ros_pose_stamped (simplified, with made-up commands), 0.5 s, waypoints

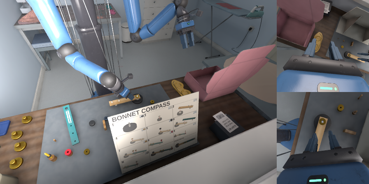R 423 29 93, -3 50 -86, 97 23 10, 38. L 444 408 346, 61 0 -79, 0 -100 0, 45. Base. Camera 855 -206 689, -54 38 -75, 53 85 4
right_pose: {position: {x: 0.4227, y: 0.0286, z: 0.0928}, orientation: {x: -0.589, y: -0.764, z: -0.198, w: 0.170}}
right_gripper: {position: 0.0381}
left_pose: {position: {x: 0.4442, y: 0.4077, z: 0.3457}, orientation: {x: 0.946, y: 0.000, z: 0.324, w: 0.001}}
left_gripper: {position: 0.0446}
base: {forward: 0.0000, left: 0.0000, turn_left: 0.000}

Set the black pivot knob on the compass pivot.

right_pose: {position: {x: 0.4319, y: -0.0650, z: 0.0909}, orientation: {x: -0.367, y: -0.917, z: -0.142, w: 0.068}}
right_gripper: {position: 0.0501}
left_pose: {position: {x: 0.4442, y: 0.4078, z: 0.3455}, orientation: {x: 0.946, y: 0.000, z: 0.324, w: 0.001}}
